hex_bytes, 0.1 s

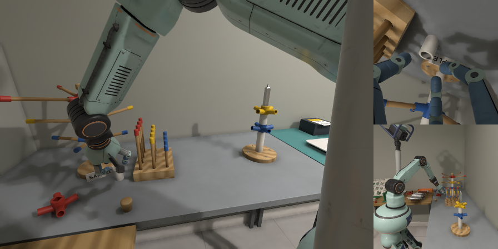R -270 310 498, -20 82 54, -94 0 -34, 37, tips 0 -49 147, 14 7 147, -13 8 147. Base. Camera 401, -1 33 95, 100 2 0

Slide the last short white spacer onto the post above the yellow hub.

8067F988A800800800BD4800800800800800800800800800800800800
